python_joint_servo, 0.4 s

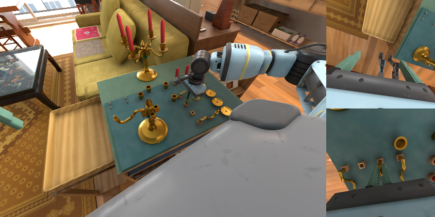R joints 106 68 -89 108 83 -76 -44, 469 -366 60, 0 6 -100, 99 -11 -1, 9. L joints 130 47 -76 109 -78 107 -116, 473 224 305, 0 0 -100, 0 -100 0, 110. Torso joints 343. Base. Head -32 54. Camera 198 -39 533, 50 -31 -81, -53 -85 0
right.servo_j([1.843, 1.194, -1.552, 1.881, 1.448, -1.333, -0.770])
right.gripper.move(0.009)
left.servo_j([2.265, 0.818, -1.322, 1.894, -1.355, 1.870, -2.021])
left.gripper.move(0.110)
torso.move(0.343)
base.move(0.000, 0.000, 0.000)
head.move(-0.560, 0.941)

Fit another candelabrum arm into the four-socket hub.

right.servo_j([2.001, 1.215, -1.498, 1.949, 1.568, -1.503, -0.682])
right.gripper.move(0.001)
left.servo_j([2.265, 0.819, -1.321, 1.895, -1.354, 1.870, -2.021])
